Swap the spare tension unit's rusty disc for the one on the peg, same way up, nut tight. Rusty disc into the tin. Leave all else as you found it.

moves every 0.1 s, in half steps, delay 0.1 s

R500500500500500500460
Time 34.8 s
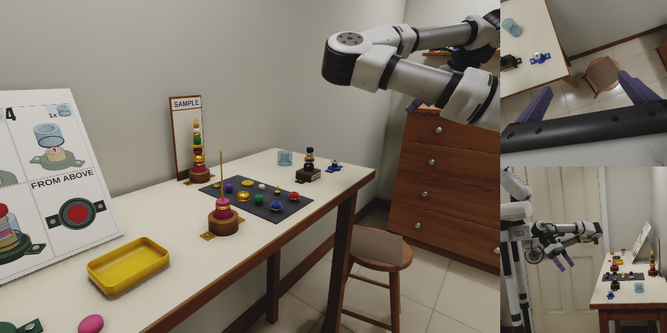C518 R618523447469580551577491563110e549491404

R496500499500506500460e490498483
R487500501498514499460e476496458
R471500499494532498500e452504413
R455502497491552496460e436522367
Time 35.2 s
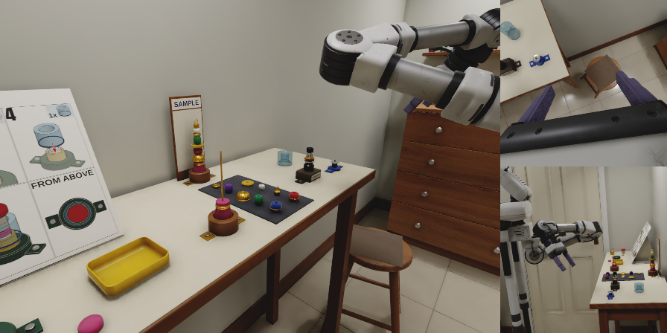C518 R616523447475582552583491555089e544491396

R443502493486568495460e431562353
R436502493485578497468
R434502492486582499500
R431504489486584502500
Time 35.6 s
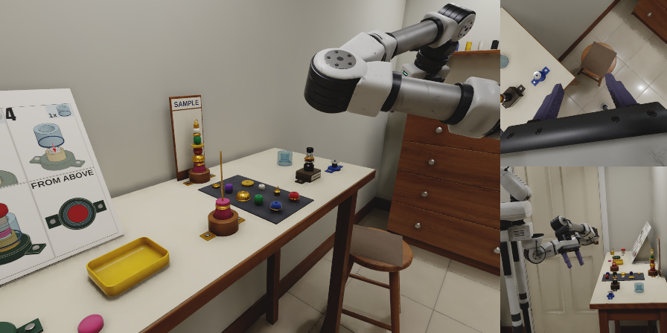C518 R604523445503587549599492508057e533508371

R431504486484584505500
R431504486484584508500e496544468
R431504486486584509500e497496463
R430504484489584512500
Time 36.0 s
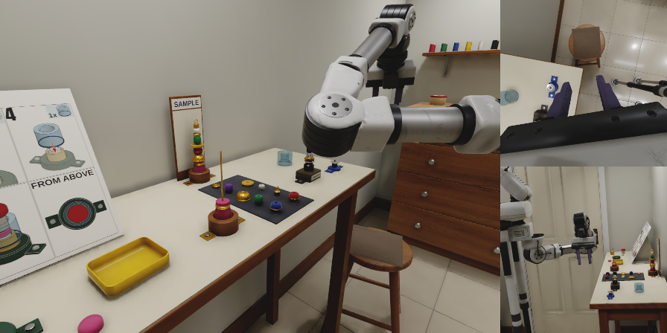C518 R590524442524592531588493453042e532518362

R430502481491584513500
R430504484491584516500
R429504485493584517500
R430504484497584518500
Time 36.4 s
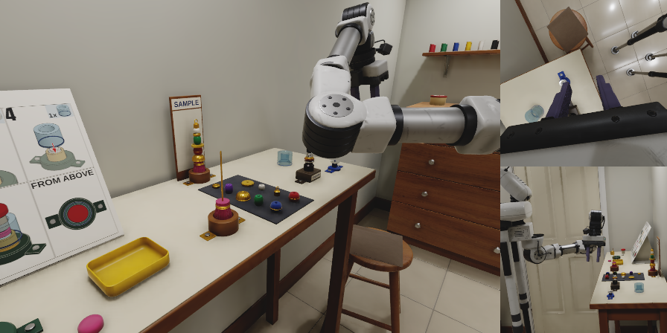C518 R576524439527596510548496413042e532519364

R430506484499582519500e504376444
R432510485500582520500e524276399
R426512483503580520500e532312419
R423520486505584516500e522428467
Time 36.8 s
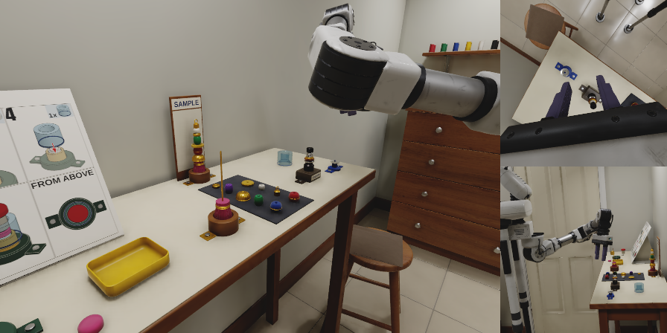C518 R562526435517598496494497400042e536491352

R417522491507584515500e509476481
R419530488508582516500e500506480
R425528490509580514500e502504474
R433530493512576511500e501506471
